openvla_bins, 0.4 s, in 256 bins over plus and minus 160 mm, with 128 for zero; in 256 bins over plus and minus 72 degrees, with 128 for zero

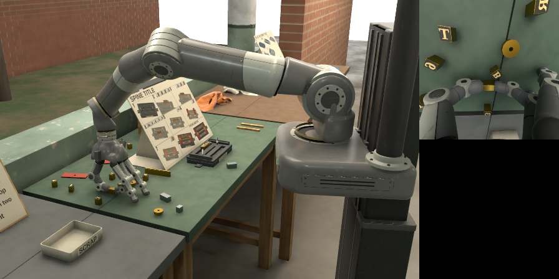R -315 170 1419, 5 97 22, 93 4 -37, 18, tips 0 -22 157, 30 105 171, 0 19 160, -30 100 174. Base. Camera 1462, 0 -94 -35

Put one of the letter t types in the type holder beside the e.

130 100 113 128 121 125 5 128 128 128 128 126 129 128 128 128 128 124 129 128 128 128
